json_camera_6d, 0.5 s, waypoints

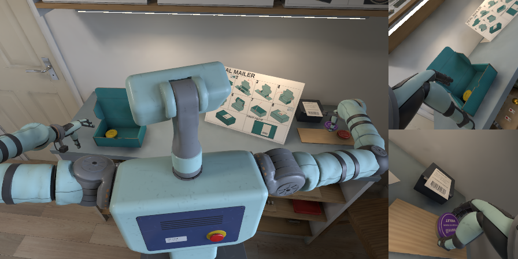R 652 -20 1046, 2 71 71, 48 -63 61, 52, tips 13 7 104, 18 71 105, 3 72 105. L -446 26 901, 13 46 88, -35 85 -40, 81, tips 12 11 103, 18 -89 104, 3 -90 105. Base. Camera 820, -1 -71 -71
{"right": {"position": [0.652, -0.020, 1.046], "rotation": [-0.879, -0.326, 0.348, 0.477, -0.628, 0.615], "gripper": 0.052, "thumb": [0.013, 0.007, 0.104], "index": [0.018, 0.071, 0.105], "middle": [0.003, 0.072, 0.105]}, "left": {"position": [-0.446, 0.026, 0.901], "rotation": [0.927, 0.256, -0.275, -0.352, 0.849, -0.395], "gripper": 0.081, "thumb": [0.012, 0.011, 0.103], "index": [0.018, -0.089, 0.104], "middle": [0.003, -0.090, 0.105]}, "base": [0.000, 0.000, 0.000]}

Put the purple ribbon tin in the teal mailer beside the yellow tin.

{"right": {"position": [0.607, 0.011, 0.966], "rotation": [-0.879, -0.327, 0.347, 0.476, -0.625, 0.619], "gripper": 0.037, "thumb": [0.014, 0.024, 0.102], "index": [0.017, 0.059, 0.104], "middle": [0.004, 0.066, 0.104]}, "left": {"position": [-0.446, 0.026, 0.900], "rotation": [0.927, 0.257, -0.274, -0.352, 0.849, -0.395], "gripper": 0.081, "thumb": [0.012, 0.011, 0.103], "index": [0.018, -0.089, 0.105], "middle": [0.003, -0.089, 0.105]}, "base": [0.000, 0.000, 0.000]}
